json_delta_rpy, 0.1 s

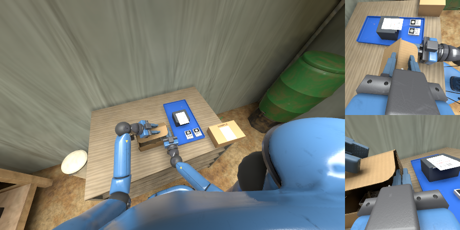R 517 -109 915, 100 -2 3, -1 -100 -6, 6. L 502 -38 987, 18 -74 -65, -97 -4 -23, 36. Base. Head -17 52. Camera 102 -22 1631, 59 -18 -79, -29 -96 0

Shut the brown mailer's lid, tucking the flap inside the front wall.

{"right": {"grip": 0.49}}
